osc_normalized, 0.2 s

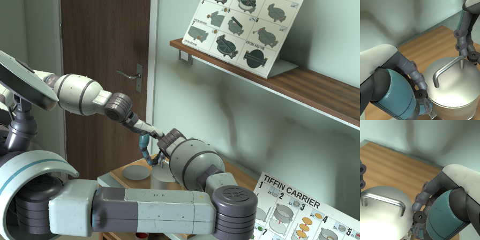R 702 -24 993, 0 24 -97, 100 -2 0, 21, tips 18 38 152, 34 79 155, 8 81 155. L 684 131 991, -5 -26 -97, -98 18 1, 16, tips 29 -43 153, 34 -81 154, 9 -77 152. Base. Camera -379 -1217 2075, 58 66 -47, 77 -63 7

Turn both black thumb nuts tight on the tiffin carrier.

[0.000, 0.001, -0.004, 0.001, 0.009, 0.417, 0.50, 0.016, -0.025, 0.004, -0.003, 0.018, 0.000, 0.004, 0.002, 0.000, 0.000, 0.000, 0.000, 0.000, 0.000, 0.000, 0.99, 0.000, 0.000, 0.000, 0.000, 0.000, 0.000, 0.000, 0.000, 0.000, 0.000, 0.000, 0.000]
